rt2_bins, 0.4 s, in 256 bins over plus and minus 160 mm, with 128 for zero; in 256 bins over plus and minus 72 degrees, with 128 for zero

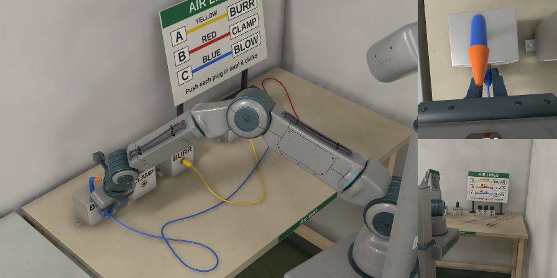R 657 411 897, 42 6 -91, 14 -99 0, 15. Base. Camera -625 1025 2147, 65 -48 -59, -60 -80 0

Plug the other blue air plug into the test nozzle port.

0 127 128 128 128 128 128 181 128 128 128
